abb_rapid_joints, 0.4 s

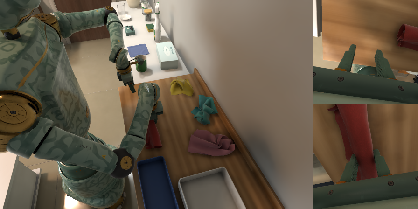R joints 54 17 -65 96 96 -127 18, 434 -56 46, 1 0 -100, 100 4 1, 33. L joints 87 41 -101 129 92 -99 122, 374 142 103, 19 1 -98, 0 -100 -1, 41. Torso joints 358. Base. Camera 371 -551 767, 12 63 -77, 98 -20 -1
T_ROB_R: MoveAbsJ [54.3,17.1,-65.0,96.1,95.6,-126.7,18.4], vmax, fine, tool0;
T_ROB_R: g_MoveTo 33.0;
T_ROB_L: MoveAbsJ [86.6,40.7,-101.2,129.3,92.4,-98.8,122.1], vmax, fine, tool0;
T_ROB_L: g_MoveTo 41.2;
Set_torso [357.5];
Set_base [0.0,0.0,0.0];

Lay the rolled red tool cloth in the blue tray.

T_ROB_R: MoveAbsJ [59.3,19.7,-66.1,100.2,104.0,-130.2,23.8], vmax, fine, tool0;
T_ROB_R: g_MoveTo 30.8;
Set_base [0.2,-0.2,0.0];
